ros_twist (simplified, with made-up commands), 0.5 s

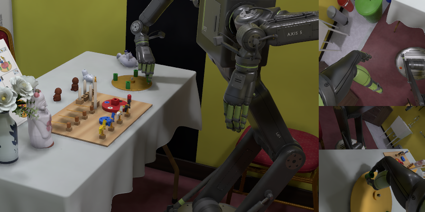R 190 -480 782, 1 2 -100, -10 99 2, 6, tips 17 33 124, 16 63 125, 7 45 63, -10 43 56, -22 42 51. L 140 429 1030, -47 -32 -83, -68 -47 56, 96, tips 15 12 123, 21 -106 124, 4 -106 125, -13 -107 122, -28 -104 102. Base. Camera 726 1685 1635, -24 -88 -41, -97 24 6

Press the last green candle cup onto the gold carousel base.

right_twist: {linear: {x: 0.000, y: 0.000, z: -0.023}, angular: {x: 0.00, y: 0.00, z: 0.00}}
right_gripper: {position: 0.000}
right_thumb: {thumb_x: -0.002, thumb_y: -0.001, thumb_z: 0.000}
right_index: {index_x: 0.000, index_y: 0.000, index_z: 0.000}
right_middle: {middle_x: 0.000, middle_y: 0.000, middle_z: 0.000}
right_ring: {ring_x: 0.000, ring_y: 0.000, ring_z: 0.000}
right_little: {little_x: 0.000, little_y: 0.000, little_z: 0.000}
left_twist: {linear: {x: 0.000, y: 0.000, z: 0.000}, angular: {x: 0.00, y: 0.00, z: 0.00}}
left_gripper: {position: 0.096}
left_thumb: {thumb_x: 0.000, thumb_y: 0.000, thumb_z: 0.000}
left_index: {index_x: 0.000, index_y: 0.000, index_z: 0.000}
left_middle: {middle_x: 0.000, middle_y: 0.000, middle_z: 0.000}
left_ring: {ring_x: 0.000, ring_y: 0.000, ring_z: 0.000}
left_little: {little_x: 0.000, little_y: 0.000, little_z: 0.000}
cmd_vel: {linear: {x: 0.000, y: 0.000}, angular: {z: 0.000}}
